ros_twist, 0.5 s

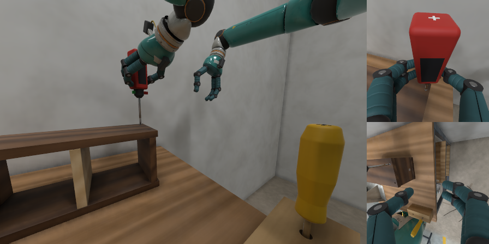R 529 -390 262, 2 41 -91, -2 -91 -42, 54, tips 0 -36 145, 12 35 147, -12 35 147. L 566 -158 289, 87 19 -45, 23 -97 2, 35, tips 0 27 145, 12 -25 145, -12 -25 145. Base. Camera 174 -52 216, 82 -56 -14, -57 -83 0

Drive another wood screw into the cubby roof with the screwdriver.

right_twist: {linear: {x: 0.000, y: 0.000, z: 0.000}, angular: {x: 0.00, y: 0.00, z: 0.00}}
right_gripper: {position: 0.054}
right_thumb: {thumb_x: 0.000, thumb_y: 0.000, thumb_z: 0.000}
right_index: {index_x: 0.000, index_y: 0.000, index_z: 0.000}
right_middle: {middle_x: 0.000, middle_y: 0.000, middle_z: 0.000}
left_twist: {linear: {x: 0.001, y: 0.000, z: -0.006}, angular: {x: 0.00, y: 0.00, z: 0.00}}
left_gripper: {position: 0.020}
left_thumb: {thumb_x: 0.000, thumb_y: 0.000, thumb_z: 0.000}
left_index: {index_x: 0.000, index_y: 0.000, index_z: 0.000}
left_middle: {middle_x: 0.000, middle_y: 0.000, middle_z: 0.000}
cmd_vel: {linear: {x: 0.000, y: 0.000}, angular: {z: 0.000}}
